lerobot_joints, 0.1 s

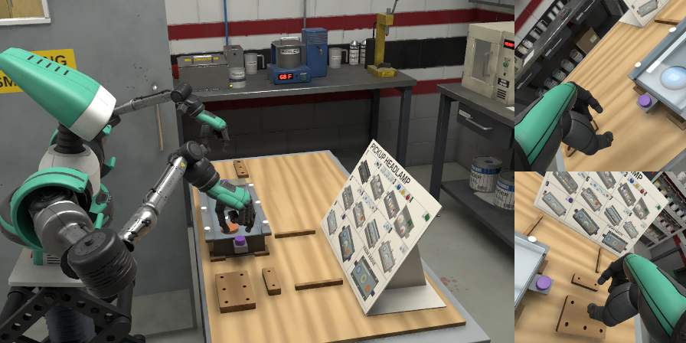R joints 109 69 -79 131 70 -91 72, 458 -211 165, 1 1 -100, 98 -20 1, 22, tips 14 21 124, 15 73 125, 6 43 74, -10 41 66, -21 39 60. L joints 99 91 -69 123 88 -71 21, 458 329 167, 0 0 -100, -98 22 0, 22, tips 15 -21 124, 15 -73 125, 7 -43 74, -10 -40 66, -21 -39 59. Torso joints 208. Base. Camera 348 -1269 773, 14 91 -40, 99 -17 -3
{"right_j1.pos": 109.4, "right_j2.pos": 68.5, "right_j3.pos": -79.3, "right_j4.pos": 131.4, "right_j5.pos": 69.7, "right_j6.pos": -91.3, "right_j7.pos": 72.3, "right_grip.pos": 23, "right_thumb_x.pos": 14.5, "right_thumb_y.pos": 21.0, "right_thumb_z.pos": 124.2, "right_index_x.pos": 15.0, "right_index_y.pos": 72.6, "right_index_z.pos": 125.2, "right_middle_x.pos": 5.9, "right_middle_y.pos": 43.0, "right_middle_z.pos": 73.6, "right_ring_x.pos": -9.6, "right_ring_y.pos": 40.5, "right_ring_z.pos": 65.6, "right_little_x.pos": -20.9, "right_little_y.pos": 38.7, "right_little_z.pos": 59.8, "left_j1.pos": 98.7, "left_j2.pos": 91.1, "left_j3.pos": -69.4, "left_j4.pos": 122.7, "left_j5.pos": 88.0, "left_j6.pos": -71.4, "left_j7.pos": 20.8, "left_grip.pos": 23, "left_thumb_x.pos": 14.9, "left_thumb_y.pos": -21.4, "left_thumb_z.pos": 124.0, "left_index_x.pos": 15.0, "left_index_y.pos": -72.7, "left_index_z.pos": 125.3, "left_middle_x.pos": 6.6, "left_middle_y.pos": -43.5, "left_middle_z.pos": 74.2, "left_ring_x.pos": -9.8, "left_ring_y.pos": -40.2, "left_ring_z.pos": 65.9, "left_little_x.pos": -21.0, "left_little_y.pos": -39.5, "left_little_z.pos": 59.4, "t1.pos": 208.1, "forward.pos": 0.0, "left.pos": 0.0, "turn_left.pos": 0.0}

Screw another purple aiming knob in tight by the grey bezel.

{"done": true}
